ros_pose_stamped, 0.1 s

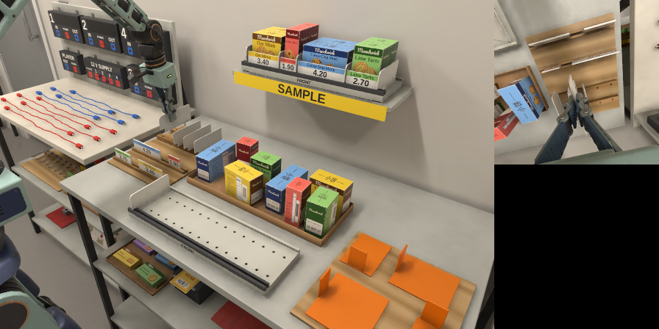R 631 70 166, 18 1 -98, -1 100 1, 2. Base. Camera -106 -822 665, 67 52 -52, 61 -79 -1
pose: {position: {x: 0.6306, y: 0.0702, z: 0.1656}, orientation: {x: -0.004, y: 0.996, z: 0.004, w: 0.089}}
gripper: {position: 0.0016}
base: {forward: 0.0000, left: 0.0000, turn_left: 0.000}

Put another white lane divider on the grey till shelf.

pose: {position: {x: 0.5884, y: 0.0257, z: 0.1634}, orientation: {x: -0.003, y: 0.996, z: 0.003, w: 0.086}}
gripper: {position: 0.0000}
base: {forward: 0.0000, left: -0.0001, turn_left: 0.000}
